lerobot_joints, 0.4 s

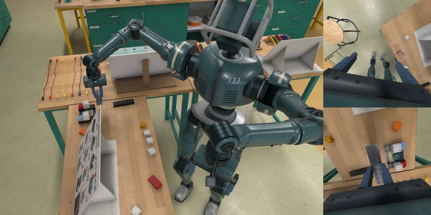R joints 58 108 -72 99 -82 76 -54, 274 -589 170, 0 1 -100, 72 -70 -1, 25. L joints 116 27 -101 73 -68 99 -135, 530 160 371, 0 0 -100, 0 -100 0, 110. Torso joints 488. Base. Camera 935 243 1044, -61 -39 -69, -55 84 1
{"right_j1.pos": 58.3, "right_j2.pos": 107.7, "right_j3.pos": -72.4, "right_j4.pos": 99.0, "right_j5.pos": -82.0, "right_j6.pos": 76.1, "right_j7.pos": -54.1, "right_grip.pos": 22, "left_j1.pos": 116.4, "left_j2.pos": 27.4, "left_j3.pos": -100.7, "left_j4.pos": 72.5, "left_j5.pos": -68.2, "left_j6.pos": 98.6, "left_j7.pos": -135.3, "left_grip.pos": 100, "t1.pos": 488.4, "forward.pos": 0.0, "left.pos": 0.0, "turn_left.pos": 0.0}

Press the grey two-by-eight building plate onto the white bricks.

{"right_j1.pos": 55.3, "right_j2.pos": 95.7, "right_j3.pos": -74.9, "right_j4.pos": 75.8, "right_j5.pos": -81.6, "right_j6.pos": 72.2, "right_j7.pos": -66.6, "right_grip.pos": 1, "left_j1.pos": 116.4, "left_j2.pos": 27.4, "left_j3.pos": -100.7, "left_j4.pos": 72.6, "left_j5.pos": -68.2, "left_j6.pos": 98.7, "left_j7.pos": -135.3, "left_grip.pos": 100, "t1.pos": 488.4, "forward.pos": 0.0, "left.pos": 0.1, "turn_left.pos": 0.0}
